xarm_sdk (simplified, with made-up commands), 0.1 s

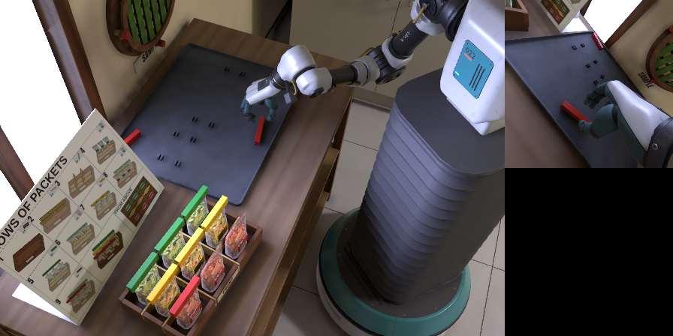R 399 -350 878, -6 4 -100, 87 -48 -7, 33, tips 15 22 124, 24 71 125, 7 71 125, -10 40 66, -22 39 59. Base. Camera 876 537 2044, -26 -52 -82, -89 45 0
arm.set_servo_cartesian([399.5, -349.9, 877.8, -176.1, -0.4, 61.0])
arm.set_gripper_position(294)
arm.move_thumb(15.1, 22.4, 124.5)
arm.move_index(23.9, 70.7, 125.2)
arm.move_middle(6.6, 70.5, 125.0)
arm.move_ring(-9.7, 40.2, 65.8)
arm.move_little(-21.6, 38.9, 59.5)
base.move(0.0, 0.0, 0.0)

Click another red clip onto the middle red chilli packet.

arm.set_servo_cartesian([399.6, -349.8, 867.4, -175.9, -0.4, 60.9])
arm.set_gripper_position(293)
arm.move_thumb(15.6, 22.1, 124.2)
arm.move_index(23.9, 69.9, 125.0)
arm.move_middle(5.9, 71.1, 125.0)
arm.move_ring(-9.7, 40.3, 66.6)
arm.move_little(-21.4, 38.9, 59.5)
